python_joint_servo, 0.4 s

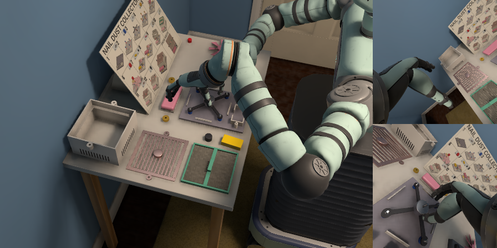R joints 59 26 -60 108 59 -116 117, 476 -3 86, 1 2 -100, 100 -1 1, 47, tips 12 9 104, 20 69 105, 6 69 106. L joints 76 95 -38 120 116 -98 78, 468 310 377, 0 0 -100, -100 0 0, 81, tips 13 10 103, 18 -89 104, 3 -90 105. Torso joints 222. Base. Camera 287 992 1166, 17 -60 -78, -96 -28 1
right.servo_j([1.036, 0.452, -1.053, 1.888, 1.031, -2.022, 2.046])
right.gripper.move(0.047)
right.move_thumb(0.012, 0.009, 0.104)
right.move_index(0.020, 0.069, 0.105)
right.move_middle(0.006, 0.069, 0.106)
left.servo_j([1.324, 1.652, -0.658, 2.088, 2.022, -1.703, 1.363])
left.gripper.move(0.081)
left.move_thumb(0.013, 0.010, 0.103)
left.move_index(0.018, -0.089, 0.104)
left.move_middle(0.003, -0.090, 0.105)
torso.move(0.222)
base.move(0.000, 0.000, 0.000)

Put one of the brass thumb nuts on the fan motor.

right.servo_j([0.906, 0.743, -1.050, 2.144, 0.960, -1.766, 1.767])
right.gripper.move(0.032)
right.move_thumb(0.014, 0.021, 0.103)
right.move_index(0.019, 0.062, 0.104)
right.move_middle(0.006, 0.061, 0.105)
left.servo_j([1.323, 1.653, -0.658, 2.089, 2.022, -1.702, 1.363])
